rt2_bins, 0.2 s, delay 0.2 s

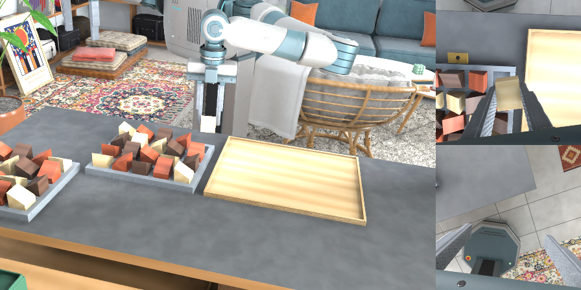R 514 -93 257, 0 0 -100, 0 -100 0, 128. L 475 418 113, 0 0 -100, -61 79 0, 39. Base. Camera 1329 1114 620, -70 -54 -47, -64 77 7

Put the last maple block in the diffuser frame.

0 128 128 128 128 128 128 0 129 127 127 128 128 125 202 128 128 128
